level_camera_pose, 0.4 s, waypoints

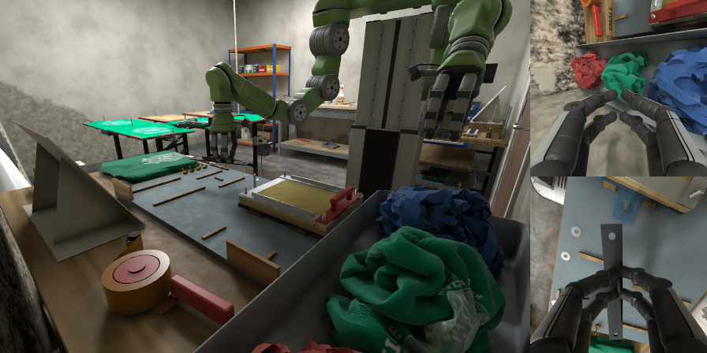R -136 233 845, -1 100 0, -31 0 -95, 0, tips 18 -6 145, 18 7 146, -18 7 146, -18 -6 145. L 307 75 448, -42 77 -49, 50 64 58, 3, tips 18 10 147, 18 -9 147, -18 -9 147, -18 9 147. Base. Camera 356, 0 33 94, 100 1 0
R466558461499600500469500405000t500500500i500500500m500500500r500500500 L577519362458577451550564558003t500500500i500500500m500500500r500500500 B500500500

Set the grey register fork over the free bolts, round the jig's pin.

R480558456500600500515500401000t500523486i500467478m500467478r500532478 Lt500500499r500501500
